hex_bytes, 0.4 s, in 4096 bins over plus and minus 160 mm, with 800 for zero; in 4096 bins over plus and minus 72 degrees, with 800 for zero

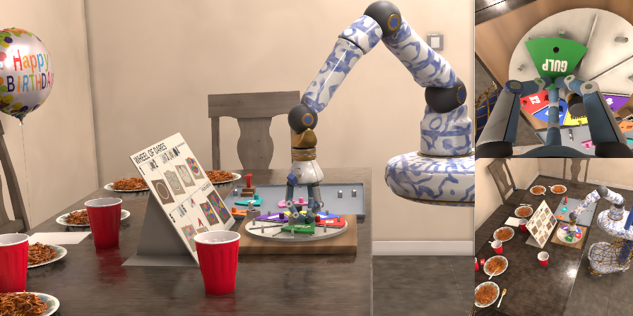R 152 467 1888, 0 100 0, -58 1 82, 8, tips 0 -14 144, 9 5 144, -11 6 144. Base. Camera 1292, -1 16 99, 100 5 0

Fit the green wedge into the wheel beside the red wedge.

7E77C68048028039EBFFF800800800815805814800800800800800800
